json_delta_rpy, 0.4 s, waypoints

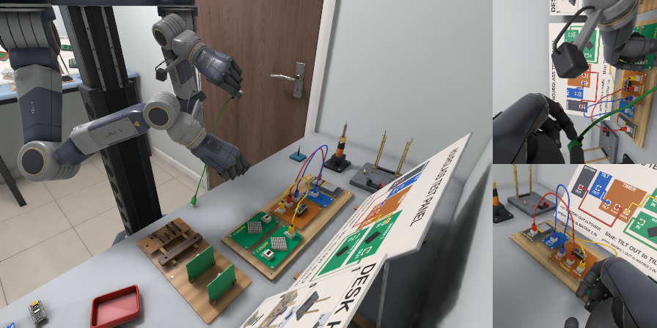R 497 36 112, -13 37 -92, 94 34 0, 15, tips 17 26 106, 17 68 108, 7 43 74, -10 40 66, -22 39 59. L 434 131 282, 31 65 -70, -92 39 -5, 2, tips 18 -35 107, 19 -58 108, 6 -45 62, -10 -43 55, -22 -42 50. Base. Camera 913 -362 491, -57 63 -53, 74 68 1

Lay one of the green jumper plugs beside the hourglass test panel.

{"right": {"position": {"x": 11.4, "y": 30.9, "z": -4.0}, "rotation": {"roll": 0.1, "pitch": 0.1, "yaw": 10.5}, "thumb": {"thumb_x": -0.1, "thumb_y": -0.1, "thumb_z": 0.0}, "index": {"index_x": -0.2, "index_y": 0.0, "index_z": -0.1}, "middle": {"middle_x": 0.0, "middle_y": 0.0, "middle_z": 0.1}, "ring": {"ring_x": 0.0, "ring_y": -0.1, "ring_z": -0.2}, "little": {"little_x": 0.3, "little_y": 0.0, "little_z": -0.3}}, "left": {"position": {"x": 50.5, "y": 19.3, "z": 76.3}, "rotation": {"roll": 8.3, "pitch": -2.3, "yaw": -6.7}, "grip": 0.01, "thumb": {"thumb_x": 1.5, "thumb_y": -14.4, "thumb_z": -8.9}, "index": {"index_x": 2.9, "index_y": 14.1, "index_z": -8.9}, "middle": {"middle_x": 0.0, "middle_y": 0.1, "middle_z": -0.5}, "ring": {"ring_x": -0.1, "ring_y": 0.2, "ring_z": 0.0}, "little": {"little_x": 0.4, "little_y": 0.0, "little_z": -0.1}}, "base": {"forward": -0.1, "left": 0.2, "turn_left": 0.0}}
